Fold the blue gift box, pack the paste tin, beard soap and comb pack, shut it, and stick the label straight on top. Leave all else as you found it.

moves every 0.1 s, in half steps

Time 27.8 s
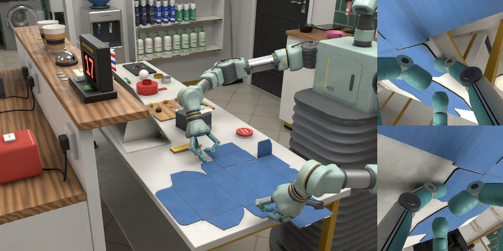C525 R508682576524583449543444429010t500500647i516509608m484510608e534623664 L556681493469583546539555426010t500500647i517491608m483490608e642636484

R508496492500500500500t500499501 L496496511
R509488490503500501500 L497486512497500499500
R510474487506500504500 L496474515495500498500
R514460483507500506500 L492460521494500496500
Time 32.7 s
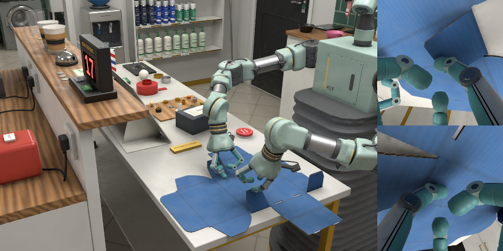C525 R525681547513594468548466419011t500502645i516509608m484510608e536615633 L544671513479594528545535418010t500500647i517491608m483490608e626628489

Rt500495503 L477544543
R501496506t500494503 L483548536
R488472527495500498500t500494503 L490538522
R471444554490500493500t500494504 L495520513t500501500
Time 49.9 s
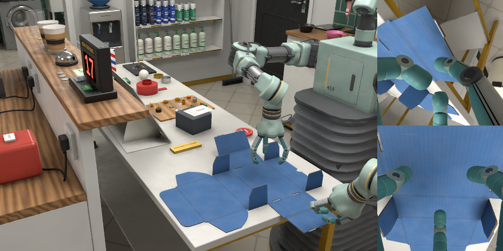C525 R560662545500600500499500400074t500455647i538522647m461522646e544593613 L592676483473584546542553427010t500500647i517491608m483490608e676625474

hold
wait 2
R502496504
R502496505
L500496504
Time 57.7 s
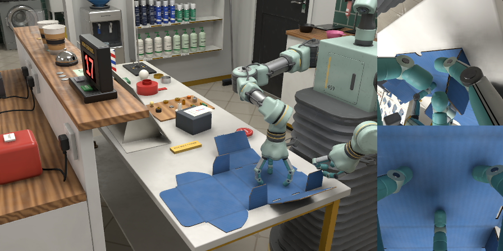C525 R565680542500600499494499400077t500455647i542526647m461522647e546615610 L608672537473581552539558429009t500500647i516491608m484490608e687629476

Ri503501501 L471486493501502508500
Rt500501500m499502501 L470478487506502508500
Rt500505499i495495500m505498499 L467470484507502510500
Rt500508499i491493499m509495498 L461468480508502514500
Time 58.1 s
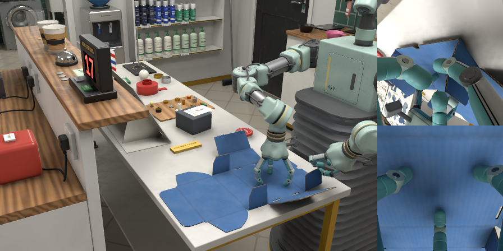C525 R565680542500600499494499400077t500455646i543527646m462522646e546615610 L603668535470578554535562430010t500498646i516491608m484490608e685629476

L455470478507504516500
R500522504i490492499 L452474475503504516500t500503502
Rt500505500i493494500m501500500 L450480476498502516500
Rt500503500i496495501m498501501 L447484475494500516500t500505503
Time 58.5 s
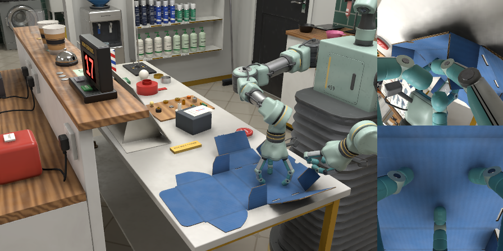C525 R565681542501600500494500400067t500457646i538523645m469518645e547615609 L596664532464575556528566430012t500496644i516491608m484490608e683629476

Rt500502500i498497501m496502501 L447490475494500516500t500507504
Rt500501500i500498501m495503501 L447496475494500516500
Ri500499501 L448504477493500514500t500509505
Rt500500501m494504502 L449510479493500514500
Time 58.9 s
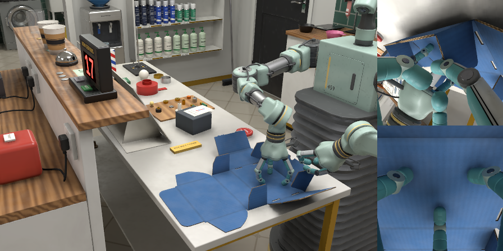C525 R565681542501600500494500400067t500456646i538523645m468518645e547615609 L588663527458573554523566428012t500495644i516491608m484490608e679631476

Ri501500502 L451516478492500512500t500510505
L452522480492500512500t500511505
Ri502500501 L459504481t500512505
L471466489495502498500t500513506
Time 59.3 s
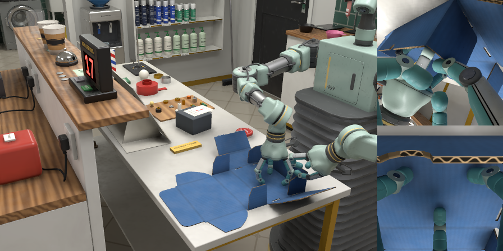C525 R565681542501600500494500400068t500456646i538522645m467519645e547615609 L581664524454573551519564426009t500500646i516491608m484490608e675633477

Rm495503501 L462446484494504492500
L434452470494506487500t500507503
L406472456494506485500t500501500
L390484448495506485500t500494497
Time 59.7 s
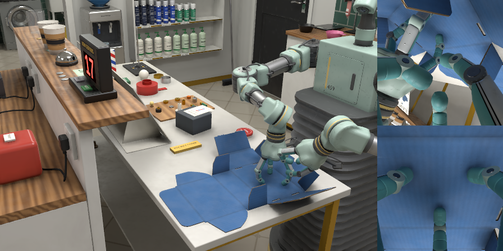C525 R565681542500600500494500400068t500456646i538522645m467519645e547615609 L570658518461577550521561423014t500508650i516491608m484490608e663629476

L384490444494506485500t500492497
L382492445494506485500
L384492444494506485500t500497499
L384494444494506485500
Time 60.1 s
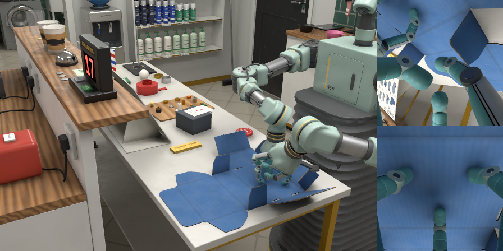C525 R565681542500600500494500400068t500456646i538522645m467519645e547615609 L552657509469581550522557421009t500501647i516491608m484490608e641623480

L391502445494506487500
L403518453495504489500
L421538460496502491500
L452568475
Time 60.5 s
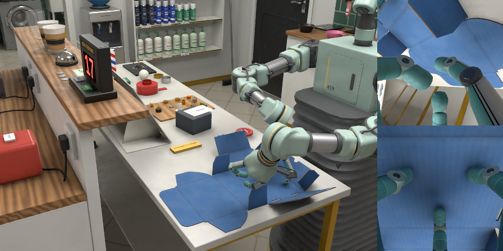C525 R565681542500600500494500400068t500456646i538522645m467519645e547615609 L536660502476584549524554419009t500500647i516491608m484490608e620615490

L482590488497500497500
L499578498
hold
hold
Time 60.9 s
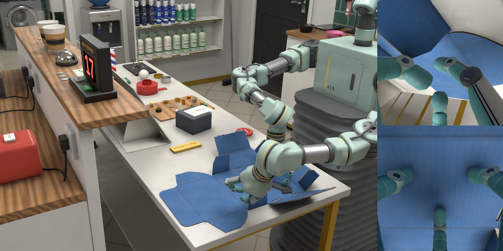C525 R565681542500600500494500400068t500456646i538522645m467519645e547615609 L535671501477585548524553419009t500500647i516491608m484490608e616619495

L501504502
hold
hold
L501498517502502499500
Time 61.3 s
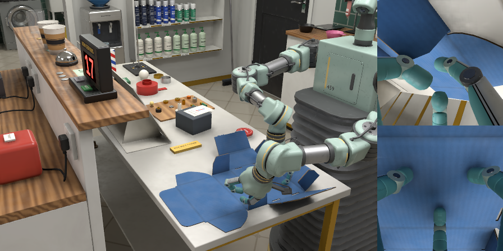C525 R565681542500600500494500400068t500456646i538522645m467519645e547615609 L535672500477585548524553419009t500500647i516491608m484490608e616620495

L504498529
L510496533
L518494525
L524486520497500503500
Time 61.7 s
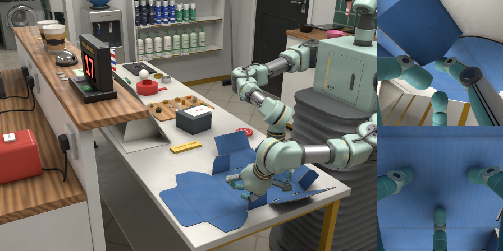C525 R565681542500600500494500400068t500456646i538522645m467519645e547615609 L537671505478584549523553419009t500500647i516491608m484490608e618621493

L527478517493498505500
L530472519491496509500
L535470520488494512500
L541472523486494513500
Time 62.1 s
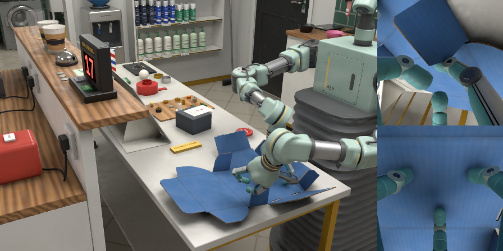C525 R565681542501600500494500400068t500456646i538522645m467519645e547615609 L541667507472586543522550416009t500500647i516491608m484490608e626622487

L544474526487494515500
L548480529488494516500
L550486528490494517500t500501500
L551494528488496518500
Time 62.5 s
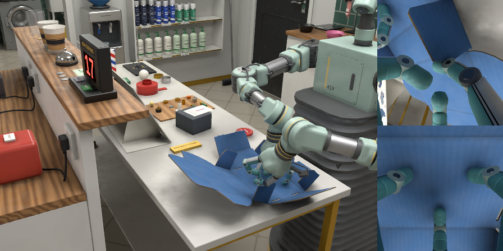C525 R565681542500600500494500400068t500456646i538522645m467519645e547615609 L547663510463586536521546413010t500498646i516491608m484490608e638624482

L553498525488498518500t500503501
L554502524487500521500t500504502
L555508521487500521500t500505503
L555514520487502521500t500506503
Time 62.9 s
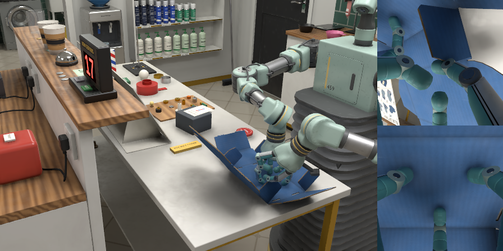C525 R565681542500600500494500400068t500456646i538522645m467519645e547615609 L555662513451582528516540410011t500496644i516491608m484490608e649627478

L554518518487502521500t500507504
L552524519487502519500t500508504
L546528519488504518500
L531524515493512510500t500509505
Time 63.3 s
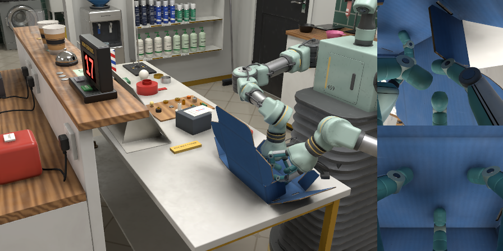C525 R565681542500600500494500400069t500456646i538523645m466519645e547615609 L563664516442578523509535407011t500496644i516491608m484490608e660630477

L515520509501522502500t500510505
L501514502505530496500t500511506
L496512500506532493500
L496512500504524494500t500512506
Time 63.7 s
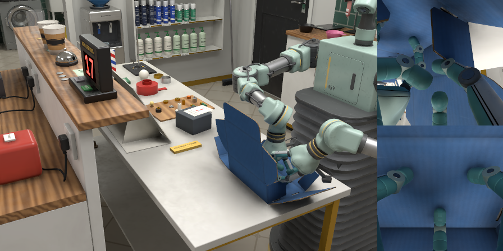C525 R565681542500600500494500400069t500456646i538523645m466519645e547615609 L564664517447578533496536407011t500497645i516491608m484490608e662629476

hold
Lt500513506
Lt500513506
Lt500514506
hold
L498516501503500497500t500515506
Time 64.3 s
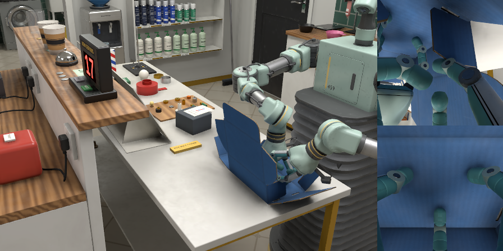C525 R565681542500600500494500400069t500456646i538523645m466519645e547615609 L564664517448578535492536407011t500498646i516491608m484490608e661629476

L503518503504500494500
L507522506505500491500t500515506
L511526506504500489500
L510524507504500489500t500515506
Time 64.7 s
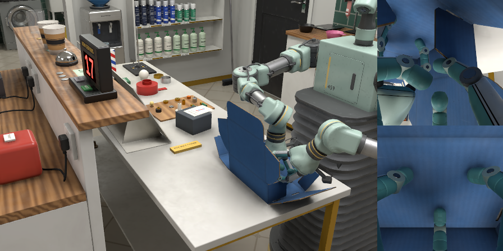C525 R565681542500600500494500400069t500456646i538523645m466519645e547615609 L566665518450579536493538408010t500498646i516491608m484490608e661629476

Lt500516507
hold
hold
Lt500516507
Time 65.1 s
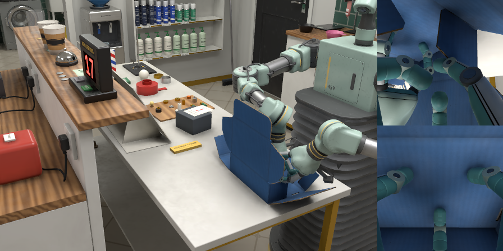C525 R565681542500600500494500400069t500456646i538523645m466519645e547615609 L567665518453580537494539408010t500499646i516491608m484490608e661629476

Lt500516507
R500516504t500499500 L495516498t500517507
R499498503m495503501
R497472503t500504501i498498502m502499502
R497446503t500511500i491494501m509495501
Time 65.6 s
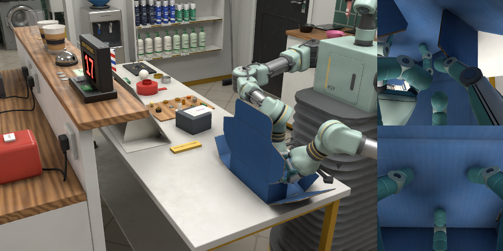C525 R565679542500600500494500400068t500458647i537522647m465520646e546615609 L567666518453580537494539408009t500500647i516491608m484490608e661629476

R499422507t500511500
R503418521497494503500t500512500i490494500m511494500
R503422536494484507500t500511500i490494500m510494500 Lt500510503
R502432554492476508500t500511500i490494500m504498500 Lt500508503
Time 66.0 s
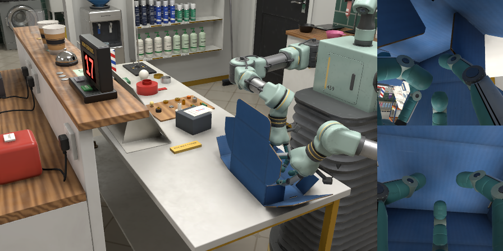C525 R565667545498600498499498400037t500474646i525515647m478513647e544607612 L566666518453580537494539408014t500507650i516491608m484490608e661629476

R502442565489470509500t500505500i496497500m505497500 Lt500507502
R501448572490466511500t500503500i496497500 Lt500506502
R501452576488464512500t500504498i494496497m507496497 Lt500505501
R500458579490464511500t500513494i483490491m517490491 Lt500504501
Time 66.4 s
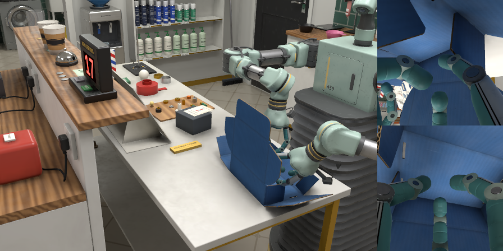C525 R565659556493599491518492402023t500480645i517510645m484509645e538600623 L566666518453580537494539408013t500506649i516491608m484490608e661629476

R499466581490464511500t500501500i497499499m503498499 Lt500503501
R496474585490464511500t500504499i495497498m505497498
R494482586490464511500t500493504i508505505m491505505 Lt500503501
R494498577490468511500 Lt500502501
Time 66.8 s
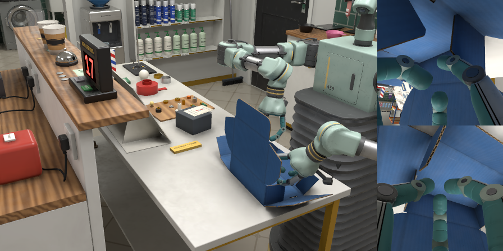C525 R564655569489598483538488408018t500482646i514508645m487508645e534597637 L567667518453580537494539408012t500504648i516491608m484490608e661629476

R496514565492474508500m493504503 Lt500502501
R499516542495484504500i502501501 Lt500501501
Lt500501500
Lt500501500
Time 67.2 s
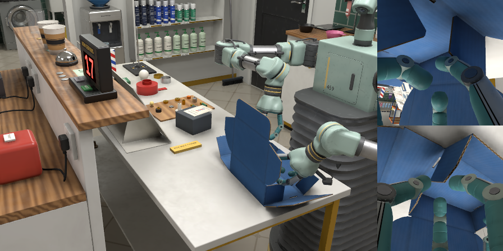C525 R563657575488597479546486412026t500479647i518510646m482510646e532598646 L566667518453580537494539408010t500502647i516491608m484490608e661629476

R502500504 Lt500501500
Lt500501501
hold
Lt500501501
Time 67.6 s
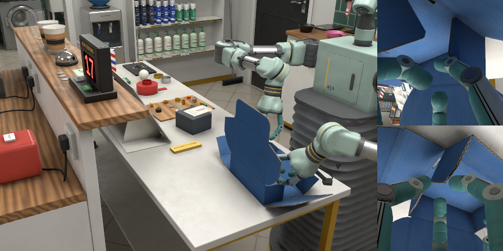C525 R563657576488597479546487412026t500479647i518510646m482510646e532598647 L566667518453580537494539408009t500500647i516491608m484490608e661629476

hold
hold
hold
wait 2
R503514488498506501500
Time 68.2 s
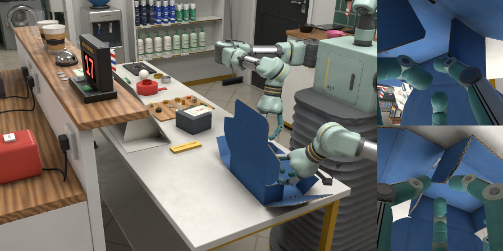C525 R563657575488597479546487412026t500479647i518510646m482510646e532598647 L566667518453580537494539408009t500500647i516491608m484490608e661629476

R506530478498514501500t500503499i498499500m502499500
R506540478t500505498i495497498m505497498
R503542488500508500500t500504500i498499500m502499500
R501536497t500501500m501500500 Lt500503501
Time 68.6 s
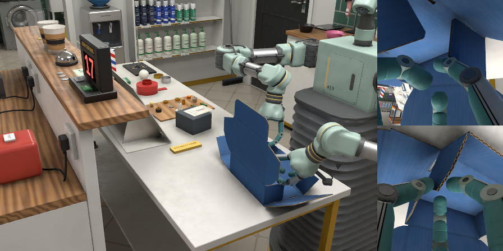C525 R564663572487597479541486410019t500483646i515509646m485509646e533602643 L566667518453580537494539408009t500499646i516491608m484490608e661629476

R502532504t500504498i494496497m506496497
R500522504t500503500i498499500m502499500
R500514504t500503501i497499501m502499501
R500508504i499500502m501500502 Lt500503502
